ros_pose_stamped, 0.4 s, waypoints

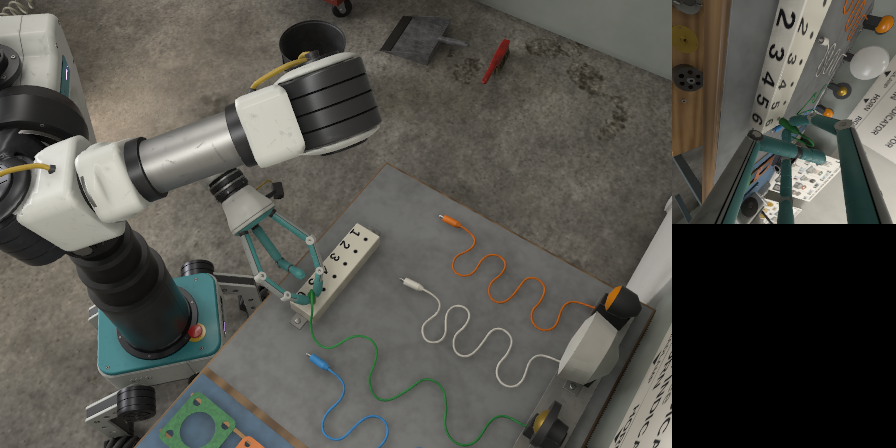R 370 -236 47, 42 -75 -52, 20 -48 85, 42, tips 0 53 154, 11 9 197, -9 10 197. Base. Camera 368 -678 935, 7 54 -84, 98 -20 -5
pose: {position: {x: 0.3698, y: -0.2364, z: 0.0467}, orientation: {x: 0.849, y: 0.195, z: 0.140, w: 0.472}}
gripper: {position: 0.0416}
thumb: {thumb_x: 0.0000, thumb_y: 0.0532, thumb_z: 0.1540}
index: {index_x: 0.0110, index_y: 0.0092, index_z: 0.1969}
middle: {middle_x: -0.0094, middle_y: 0.0103, middle_z: 0.1965}
base: {forward: 0.0000, left: 0.0000, turn_left: 0.000}

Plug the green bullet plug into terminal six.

pose: {position: {x: 0.3700, y: -0.2363, z: 0.0489}, orientation: {x: 0.850, y: 0.196, z: 0.139, w: 0.469}}
gripper: {position: 0.0253}
thumb: {thumb_x: 0.0000, thumb_y: 0.0532, thumb_z: 0.1546}
index: {index_x: -0.0009, index_y: 0.0032, index_z: 0.1926}
middle: {middle_x: 0.0019, middle_y: 0.0035, middle_z: 0.1924}
base: {forward: -0.0001, left: -0.0002, turn_left: 0.000}
